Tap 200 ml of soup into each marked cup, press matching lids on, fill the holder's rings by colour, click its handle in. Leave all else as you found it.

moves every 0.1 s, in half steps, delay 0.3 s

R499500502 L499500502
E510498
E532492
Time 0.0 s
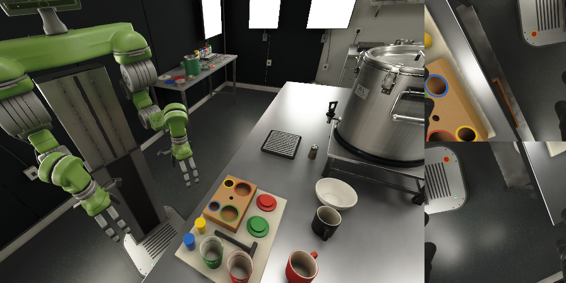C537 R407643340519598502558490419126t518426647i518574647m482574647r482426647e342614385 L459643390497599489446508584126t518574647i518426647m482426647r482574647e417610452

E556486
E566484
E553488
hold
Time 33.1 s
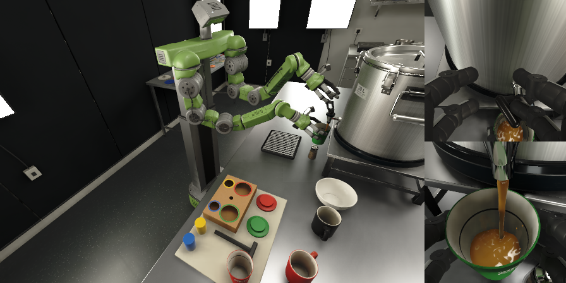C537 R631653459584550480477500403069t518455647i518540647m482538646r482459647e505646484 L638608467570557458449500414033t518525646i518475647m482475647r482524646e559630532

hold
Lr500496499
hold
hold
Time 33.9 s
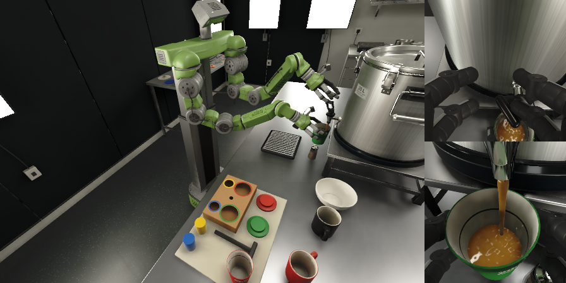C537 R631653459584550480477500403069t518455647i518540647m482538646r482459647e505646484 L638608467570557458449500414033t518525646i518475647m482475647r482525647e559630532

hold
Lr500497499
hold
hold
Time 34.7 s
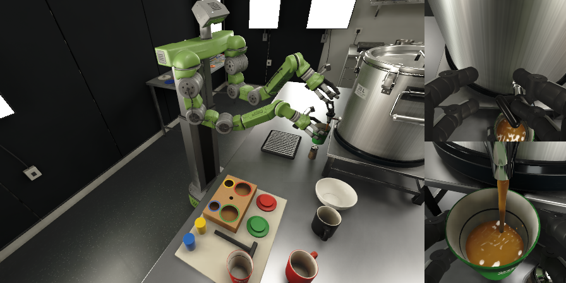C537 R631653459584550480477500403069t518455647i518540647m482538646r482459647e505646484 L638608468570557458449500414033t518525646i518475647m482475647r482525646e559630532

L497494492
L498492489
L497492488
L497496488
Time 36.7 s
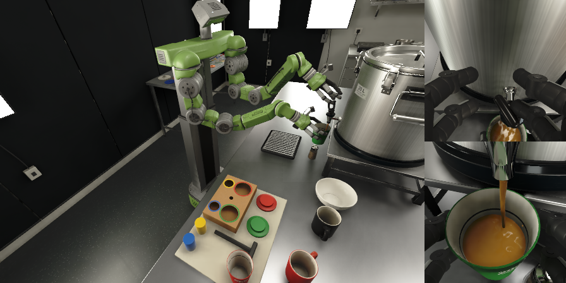C537 R631653459584550480477500403069t518455647i518540647m482538646r482459647e505646484 L638607464570558458449500414033t518525646i518475647m482475647r482525647e560628529

hold
hold
Lr500499500
hold
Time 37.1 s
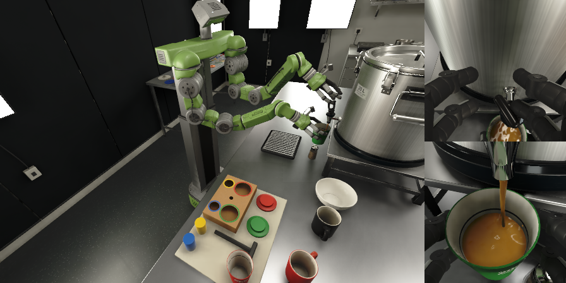C537 R631653459584550480477500403069t518455647i518540647m482538646r482459647e505646484 L638607464570557458449500414033t518525646i518475647m482475647r482525647e560628529

hold
hold
hold
hold
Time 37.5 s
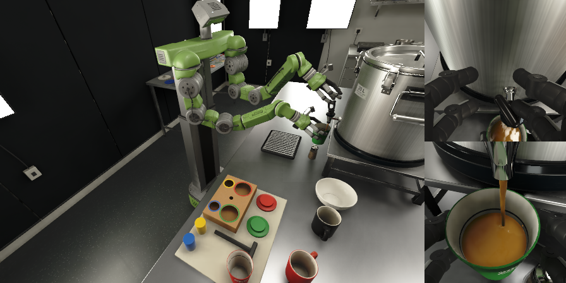C537 R631653459584550480477500403069t518455647i518540647m482538646r482459647e505646484 L638607464570558458449500414033t518525646i518475647m482475647r482525647e560628529

hold
Lr500498499
hold
hold
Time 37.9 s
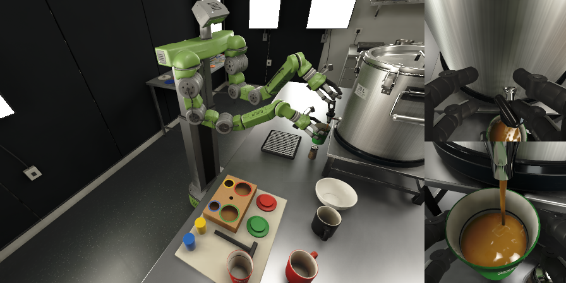C537 R631653459584550480477500403069t518455647i518540647m482538646r482459647e505646484 L638607463570557458449500414033t518525646i518475647m482475647r482525647e560628529

hold
hold
hold
hold
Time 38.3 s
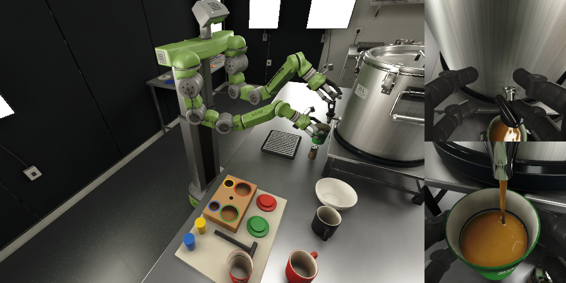C537 R631653459584550480477500403069t518455647i518540647m482538646r482459647e505646484 L638607463570558458449500414033t518525646i518475647m482475647r482525646e560628529

hold
Lr500497500
hold
hold
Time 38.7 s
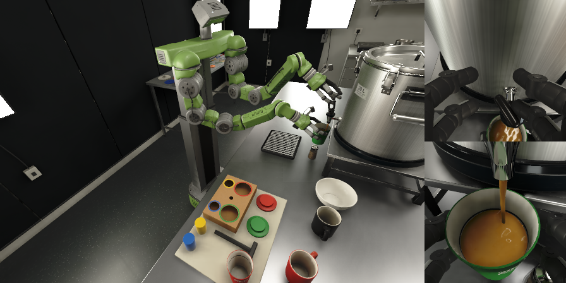C537 R631653459584550480477500403069t518455647i518540647m482538646r482459647e505646484 L638607463570557458449500414033t518525646i518475647m482475647r482525646e560628529

hold
Lr500497499
hold
hold
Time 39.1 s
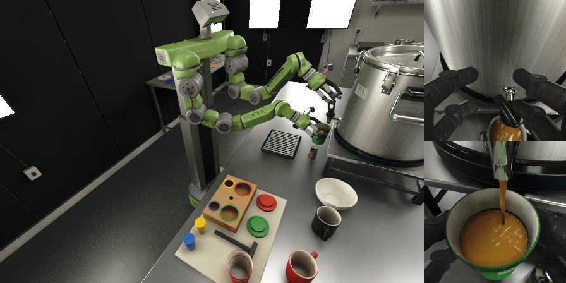C537 R631653459584550480477500403069t518455647i518540647m482538646r482459647e505646484 L638607463570557458449500414033t518525646i518475647m482475647r482525647e560628529

hold
hold
hold
hold
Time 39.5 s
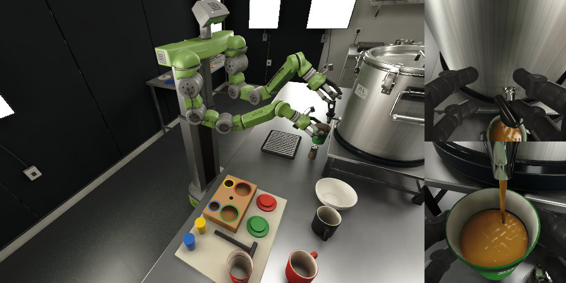C537 R631653459584550480477500403069t518455647i518540647m482538646r482459647e505646484 L638607463570557458449500414033t518525646i518475647m482475647r482525647e560628529

hold
hold
hold
hold
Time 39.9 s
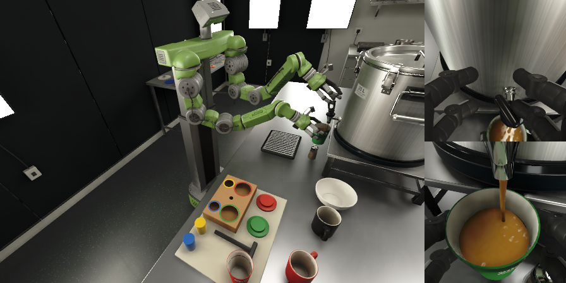C537 R631653459584550480477500403069t518455647i518540647m482538646r482459647e505646484 L638607463570557458449500414033t518525646i518475647m482475647r482525647e560628529

hold
hold
hold
hold
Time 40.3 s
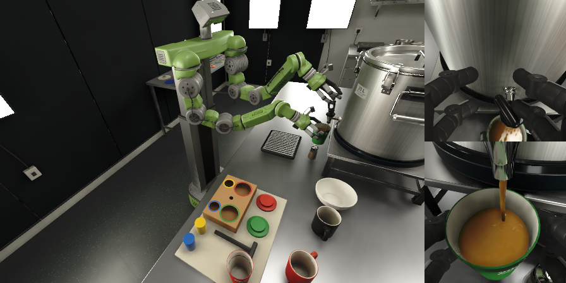C537 R631653459584550480477500403069t518455647i518540647m482538646r482459647e505646484 L638607463570557458449500414033t518525646i518475647m482475647r482525647e560628529

hold
hold
hold
hold
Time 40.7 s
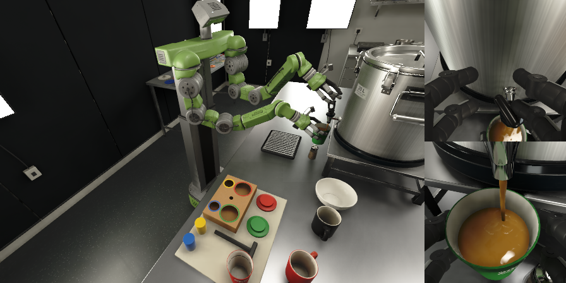C537 R631653459584550480477500403069t518455647i518540647m482538646r482459647e505646484 L638607463570557458449500414033t518525646i518475647m482475647r482525647e560628529

L498498497
L497498492
L496498491
L498498489
